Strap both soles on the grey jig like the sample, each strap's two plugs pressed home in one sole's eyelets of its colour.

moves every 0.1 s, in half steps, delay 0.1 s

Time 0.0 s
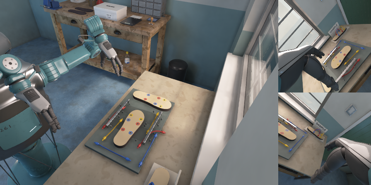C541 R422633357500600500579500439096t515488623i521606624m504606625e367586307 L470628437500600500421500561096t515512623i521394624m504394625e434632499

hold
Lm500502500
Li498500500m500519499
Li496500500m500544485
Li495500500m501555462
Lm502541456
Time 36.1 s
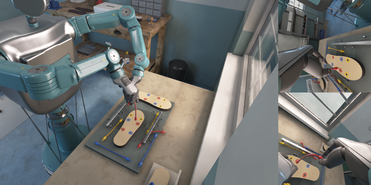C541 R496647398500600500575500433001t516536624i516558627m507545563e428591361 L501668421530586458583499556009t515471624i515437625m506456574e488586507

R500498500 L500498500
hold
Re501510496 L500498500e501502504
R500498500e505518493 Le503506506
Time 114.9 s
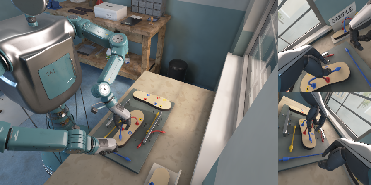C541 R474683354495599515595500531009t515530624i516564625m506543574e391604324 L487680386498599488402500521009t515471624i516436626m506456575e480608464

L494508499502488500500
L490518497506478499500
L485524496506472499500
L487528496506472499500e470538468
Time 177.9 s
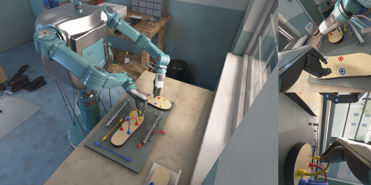C541 R510685414496559419596481481000t515542626i516556627m506545563e458619406 L533688460485599499494500600009t515470625i516436626m507456575e513642550

hold
hold
hold
R500498500505500495500
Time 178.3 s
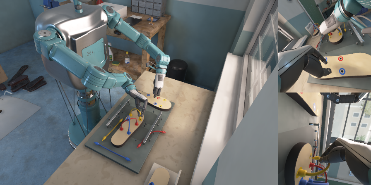C541 R510685414496558419596481482000t515542626i516556627m506545563e458619406 L533688460485599499494500600009t515470625i516436626m507456575e513642550

R498498502511500491500
R498500500513500488500
R498500500513500488500
R500500500509500491500
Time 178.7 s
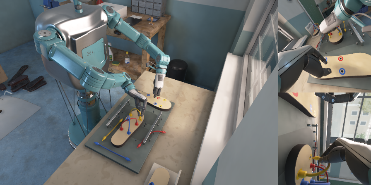C541 R510685415500564423595477480000t515542626i516556627m506545563e456619403 L533688460485599499494500600009t515470625i516436626m507456575e513642550

R500500500505500495500
R500500502504500498500
R500500500
hold
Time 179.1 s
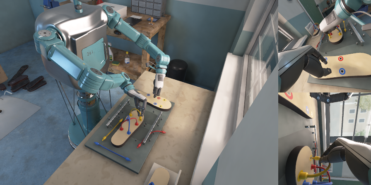C541 R510685415502567426594474479000t515542626i516556627m506545563e455619402 L533688460485599499494500600009t515470625i516436626m507456575e513642550

hold
hold
R500504500
R500508502
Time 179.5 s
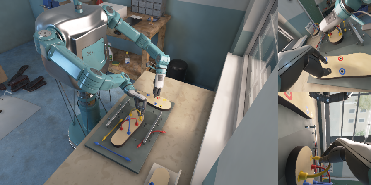C541 R510685415502567426594474479000t515542626i516556627m506545563e455619402 L533688460485599499494500600009t515470625i516436626m507456575e513642550

R500510502
R500508500
R500506500
R498506500i503482494
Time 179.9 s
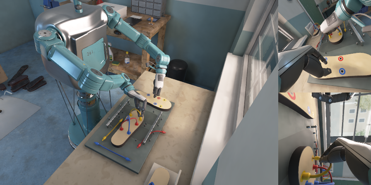C541 R510687415502567426594474479000t515542626i516557627m506545563e455621402 L533688460485599499494500600009t515470625i516436626m507456575e513642550

R498506500t501515495i503483495
Rt501516495i503482494
hold
hold
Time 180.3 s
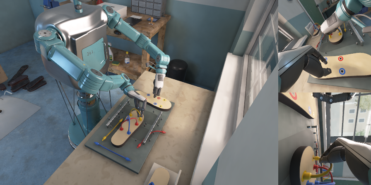C541 R510688415502567426594474479000t515540626i516554626m506545563e455621402 L533688460485599499494500600009t515470625i516436626m507456575e513642550

R499504496516500500500t501520493i503482493
R501504492531500502500t502525491i504477491
R500506488538500501500t502526490
R499508490540500501500
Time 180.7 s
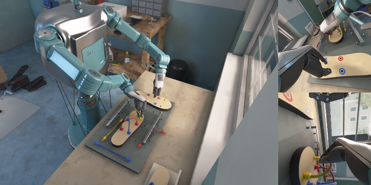C541 R510688415502574433594476477000t515540626i516554626m506545563e453620399 L533688460485599499494500600009t515470625i516436626m507456575e513642550

R497512492540500501500i504477490e462486458
R497516492536500501500
R497520494525500503500
R496522499
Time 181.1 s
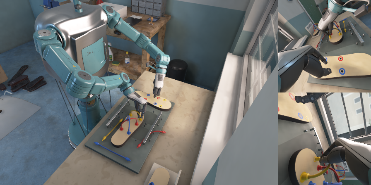C541 R510689414502589455594483471000t514542626i516555627m506545563e445617390 L533688460485599499494500600009t515470625i516436626m507456575e513642550

R496520501
R496520499502500502500t503523491i504476490
Rt502518494i503481493
R496518499t502512497i502487496m500500502
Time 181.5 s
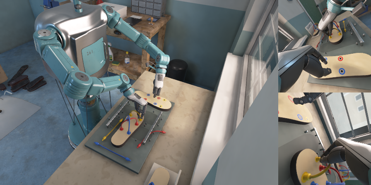C541 R510690414502591459594485471000t514543625i516555627m506545563e444617389 L533688460485599499494500600009t515470625i516436626m507456575e513642550

Rt502511497m500499504
Rm500499504
Ri502487496m500499504
R496514497
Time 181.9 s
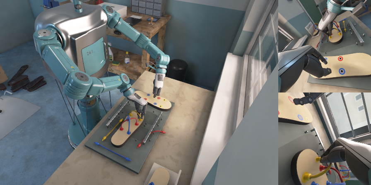C541 R510690414502591459594485471000t512542626i516556627m506544566e444617389 L533688460485599499494500600009t515470625i516436626m507456575e513642550

R498510498m500500502
R498506498
R500504500
R500502500 L500500500
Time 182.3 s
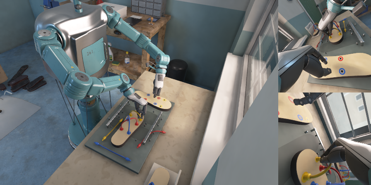C541 R510690414501591459594485471000t512542626i516556627m506544569e444617389 L533688460485599499494500600009t515470625i516436626m507456575e513642550

Rt503512497i502486496
Rt503513496i502485495
Rt504515495i503484495m500500499
Rt504516495i503484495
L500500500500502500500
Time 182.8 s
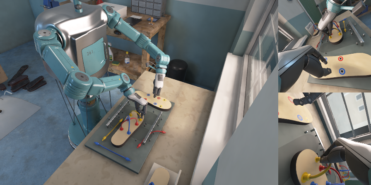C541 R510689414501591459594486470000t513542626i516555626m506544568e444617389 L533688460485599499494500600009t515470625i516436626m507456575e513642550

Rt503509497i501490497m500500501 L498500500501512492500
R498502502t502496499i499502499m500500504 L498500498499524480500
R499494506t502488499i498510499m500500506 L496500499498534470500
R497482510t503487499i499512499m500500505 L494500501495540464500
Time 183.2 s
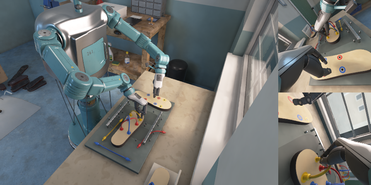C541 R510689414501591459594486470000t513538626i516556627m506544570e444617389 L533688460494600500506500600009t515470625i516436626m507456575e513641550

R496458515t502489498i499510497 L494500503493544463500
R494438515502500500500t500495499i499505499e501466492 L494502503489544463500
R482418502506502499500t500499500e487450477 L495502505487544465500
R468404484508504501500i500499501e465442462 L495502505486542470500e501498526
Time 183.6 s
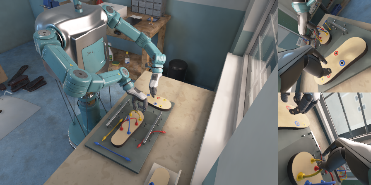C541 R508677417501592461594486470013t515527624i515566625m506544574e444610387 L533688460523597490540500592009t515470625i516436626m507456575e513641554

R458400469510506501500e446440453 L496502502489530477500
R453406464512506500500i500499500 L498500500492518485500
R440422453516508500500 L500502502495510493500
R428440443520510499500 L500502500498504498500
